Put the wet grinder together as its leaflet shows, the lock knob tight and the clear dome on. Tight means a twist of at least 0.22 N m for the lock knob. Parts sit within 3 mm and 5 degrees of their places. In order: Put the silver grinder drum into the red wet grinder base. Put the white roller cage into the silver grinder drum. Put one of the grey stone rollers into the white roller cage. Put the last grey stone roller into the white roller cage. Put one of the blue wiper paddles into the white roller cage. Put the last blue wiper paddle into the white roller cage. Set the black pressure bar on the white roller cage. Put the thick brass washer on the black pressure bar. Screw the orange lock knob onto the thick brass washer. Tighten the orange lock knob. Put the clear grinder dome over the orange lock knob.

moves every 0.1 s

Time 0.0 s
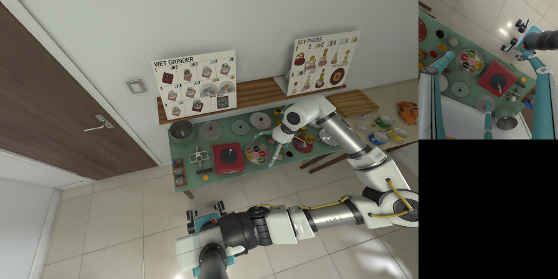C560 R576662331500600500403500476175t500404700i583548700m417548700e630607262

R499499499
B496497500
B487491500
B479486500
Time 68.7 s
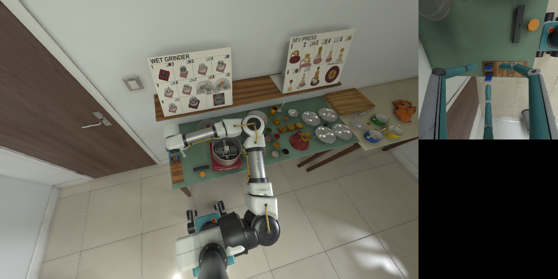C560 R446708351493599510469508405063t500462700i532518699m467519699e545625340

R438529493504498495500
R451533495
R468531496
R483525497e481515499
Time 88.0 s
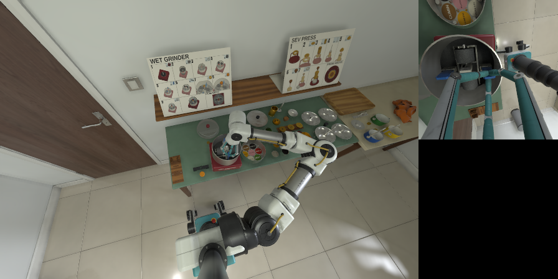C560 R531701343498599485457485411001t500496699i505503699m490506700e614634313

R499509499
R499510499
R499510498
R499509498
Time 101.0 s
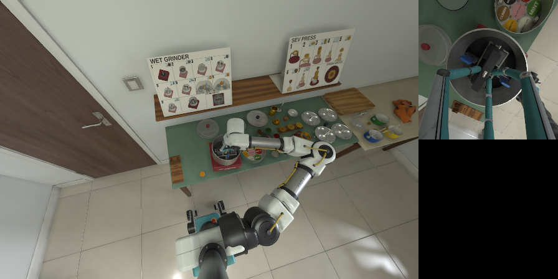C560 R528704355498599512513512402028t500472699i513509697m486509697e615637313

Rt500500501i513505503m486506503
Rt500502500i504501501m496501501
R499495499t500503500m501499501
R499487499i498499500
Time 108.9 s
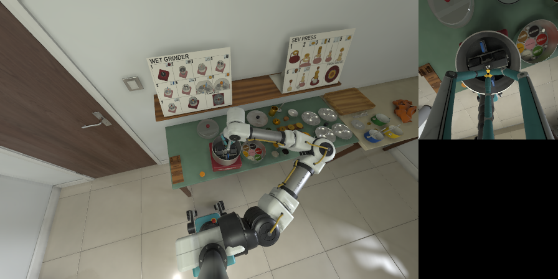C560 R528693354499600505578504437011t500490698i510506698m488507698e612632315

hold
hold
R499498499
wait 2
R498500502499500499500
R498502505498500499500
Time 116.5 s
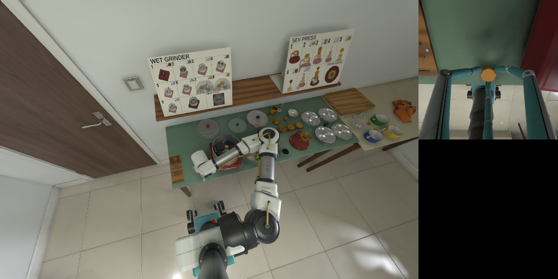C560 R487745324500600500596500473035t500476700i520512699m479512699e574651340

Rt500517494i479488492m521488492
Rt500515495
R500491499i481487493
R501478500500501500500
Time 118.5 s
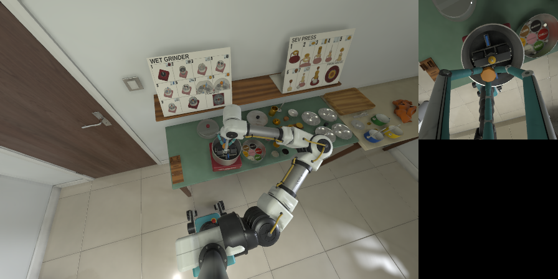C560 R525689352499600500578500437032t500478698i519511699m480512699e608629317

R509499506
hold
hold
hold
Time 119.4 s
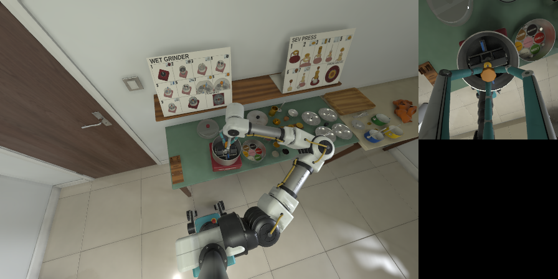C560 R528690355500600500578500437032t500478698i519511699m480512699e609630316

R500507505
R500507502
R499507500
R499507499
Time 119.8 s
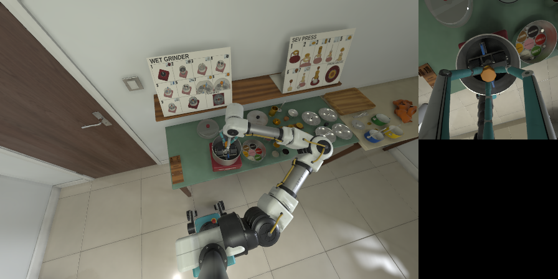C560 R528692356500600500578500437032t500478698i519511699m480512699e609631317

R499507499
R499506499
R500506499
R500505499
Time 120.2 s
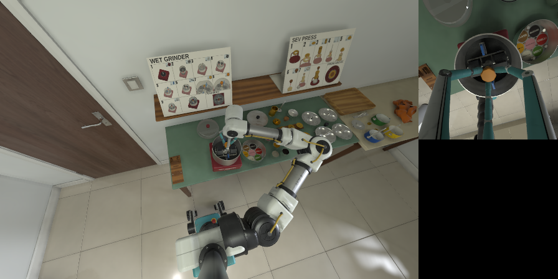C560 R528695357500600500578500437032t500478698i519511699m480512699e609632317

hold
R499501499
hold
hold
R500500499501522500500t500515496i479488492m523488492
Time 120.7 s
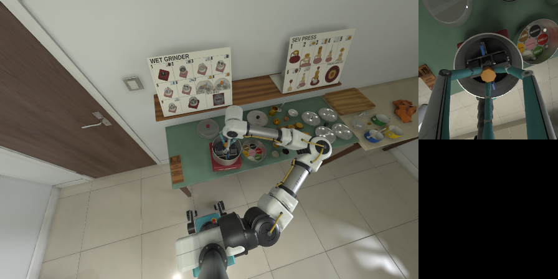C560 R528696357500600500578500437032t500478698i519511699m480511699e610633317

R500500499501544500500e503498497
R500500499500562500500
R500500499500567500500e502495497
R500500499500569500500
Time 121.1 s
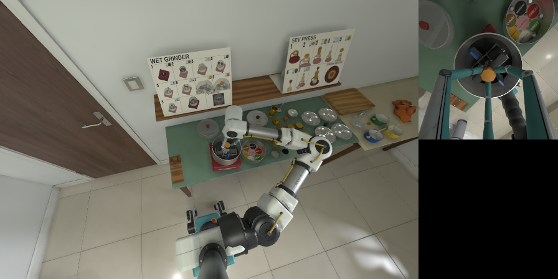C560 R528696357500600500531500405032t500478698i519511699m480512699e610632318

R500500499501569500500e501494497
R500500499501569500500
R500500499501569501500
R499500499500569501500e502496497
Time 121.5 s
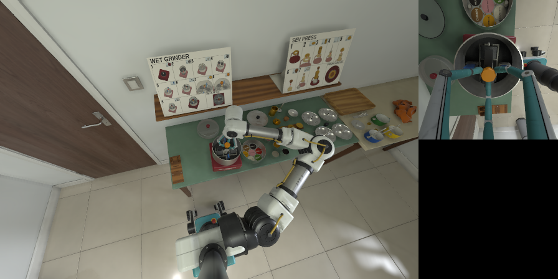C560 R528696357500600500455500411032t500478698i519511699m480512699e610629317

R500500500500569501500
R499500499500569500500
R499500499500569500500e501494497
R499500499500569500500
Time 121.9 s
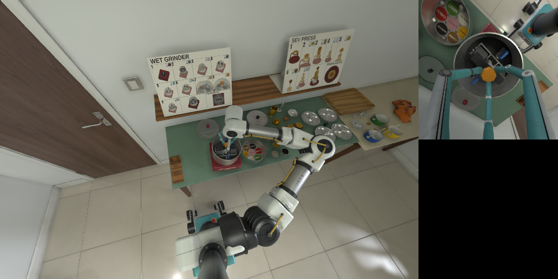C560 R528696357500600500405500469032t500478698i520511699m481512699e610628316

R500500499500568500500
R500500499500568500500i477489492m521486492e501495497
R500500499500569500500
R500500500501569500500
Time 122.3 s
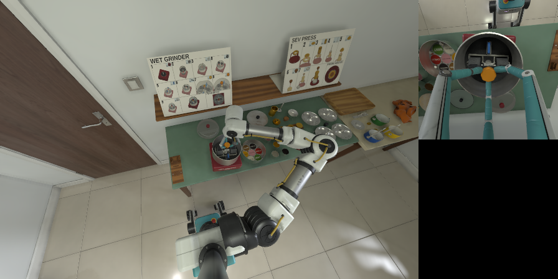C560 R528696357500600500411500546032t500478698i520511699m481512699e609625315

R500500500501569500500e501495497
R500500500501569500500
R500500500500569500500e501492496
R500500500500569501500
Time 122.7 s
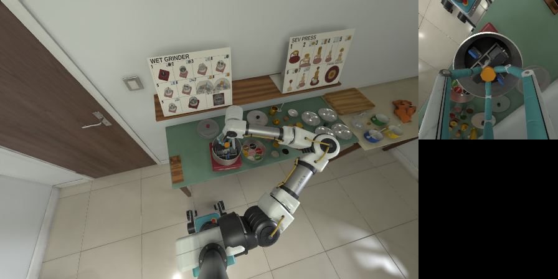C560 R528696357500600500470500595032t500478699i520510699m481511699e609623315

R500500500500569501500i476490492
R500500499501569500500e501495497
R500500499500568500500
R500500499500568500500e499492497
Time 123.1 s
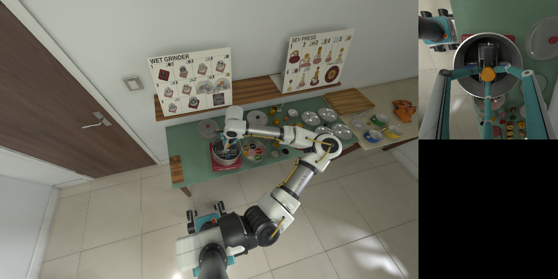C560 R528696357500600500546500589032t500477699i519510699m481511699e609621314

R500500499500568500500
R500500499501569500500
R500500499501566500500e500494497
R500500499501547500500
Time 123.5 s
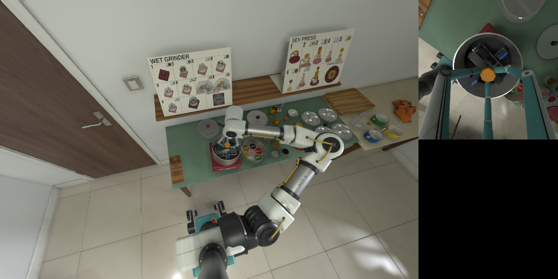C560 R528696357500600501595500530032t500477699i519511699m480510699e609619313

R500499499500526500500
hold
hold
hold
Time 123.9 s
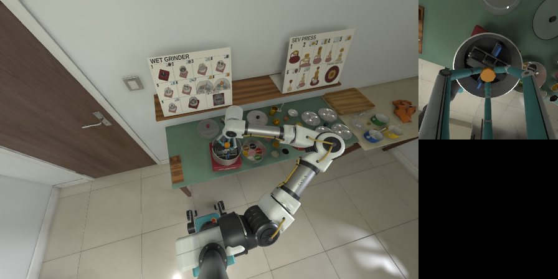C560 R528696357500600500600500508032t500477699i519511699m480510699e608617313

hold
R500500499500497500500t500508498i489495497m511494497
R500500499500490500500t500501500i500500501m500500501
R500500499500470500500t500499500i501500500m499501500
R500500499500449500500t500499500i501501500e503508501
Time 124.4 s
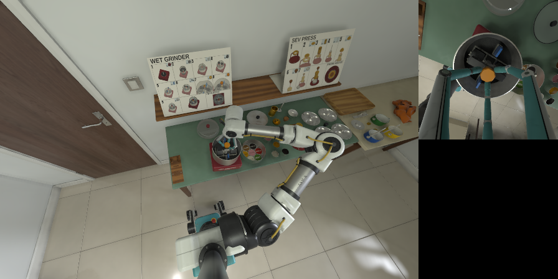C560 R528696357500600500598500519035t500475699i520512699m478511700e608618313

R499499498500433500500t500498499i502501499m499501499
R499498498500427500500t500498500i503501500m498501500e503508501
R499498498500425499500m498501500
R499499498500424499500i503501500m498502500
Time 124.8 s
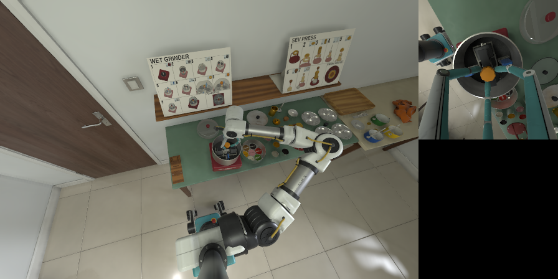C560 R528697357500600500556500583040t500473699i522513699m477512699e609621314

R499499498500424499500t500499500i502502500e502509502
R499499498500424500500m499502500
R499498498500425500500
R499498499500425500500i501500500e502510502
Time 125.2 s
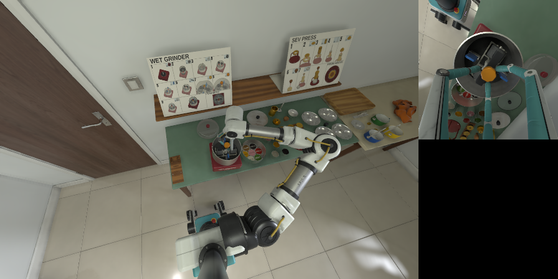C560 R528696356500600500472500596044t500472699i524514699m475514699e609624314

R499499499500425499500
R499499499500424499500e501507502
R499499498500424499500
R499499499500424499500e502507501
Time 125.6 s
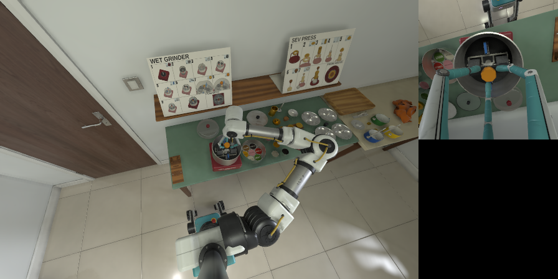C560 R528697357500600500409500541044t500472699i525514699m475514699e609626315

R499499498500425499500
R499499499500425499500e500507502
R499499499499424499500
R499499499499424500500e501506501
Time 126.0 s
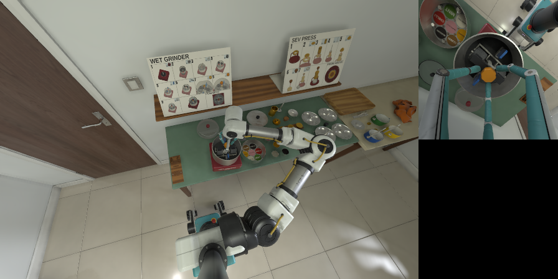C560 R528697356500600500410500457044t500472699i525514699m475514699e609628316

R499499499500424500500
R499499498500425500500
R499499498500425500500e503508500
R499499499500424499500
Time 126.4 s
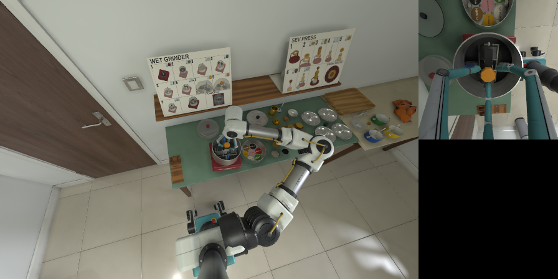C560 R528697356500600500475500403044t500472699i525514699m475514699e609631317

R499498499500424500500
R499498498500424500500e502507500
R499498498500425500500
R500499498500429500500
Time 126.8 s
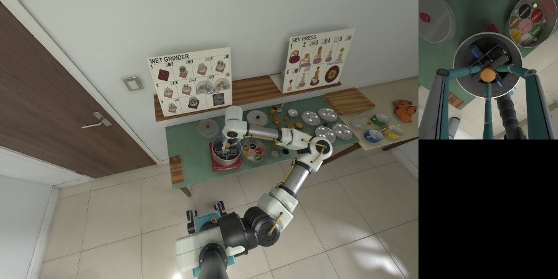C560 R528696356500600500558500419044t500472699i525514699m475514699e610632317

R499499499500449500500
R499499499500472500500
R499499499
Re502499498
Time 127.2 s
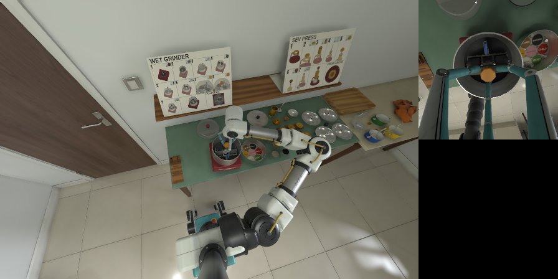C560 R528696356500600500588500452044t500472699i525514699m475514699e610634317

hold
hold
hold
Rt500504500i496498500m504498500
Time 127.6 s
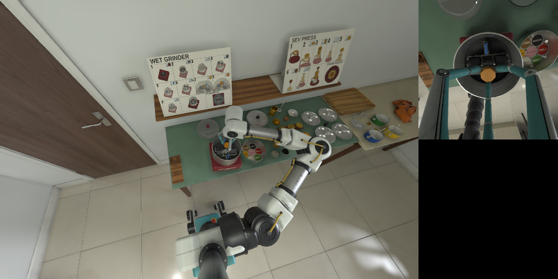C560 R528697356500600500588500452044t500472699i525514699m475514699e610633317

hold
Rt500504501
Rt500499500i497498500m503498500
Ri497498500m503498500
Rt500501500i501500500m499500500
Rt500509499i492496498m508496498
Rt500515496i484491494m516491494
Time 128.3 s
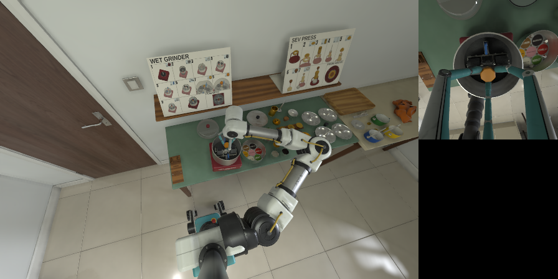C560 R528697356500600500588500452035t500476700i521512699m480512699e610633317

Rt500519494i477487492m522487492
hold
R500498498501512500500t500517495
R500498498501533500500
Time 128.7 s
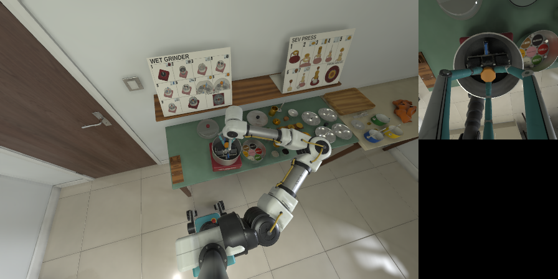C560 R528697356500600500587500450032t500477699i519511699m481512699e610633317

R500498498500554500500e501497498
R499499499500566500500
R499498499500570500500e500493498
R499498499500571500500
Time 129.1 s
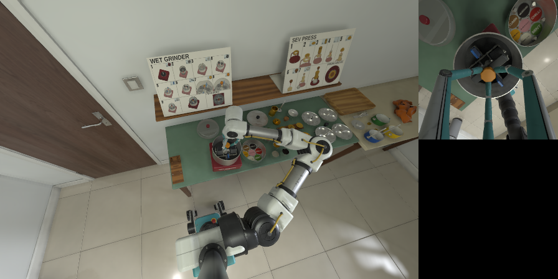C560 R528696356500600500537500407032t500478699i519511699m481512699e610632317

R500498499500571500500
R500498499500571500500e502496497
R500498499500571500500
R500498498500571500500e500492497
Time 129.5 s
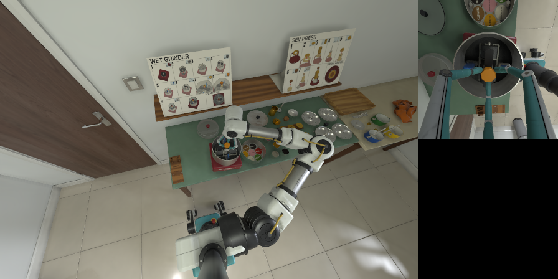C560 R528696356500600499458499409032t500478699i519511699m481512699e610630316

R500498498500571500500
R500498498500570500500
R499498499500570500500e500495498
R500498499500571500500
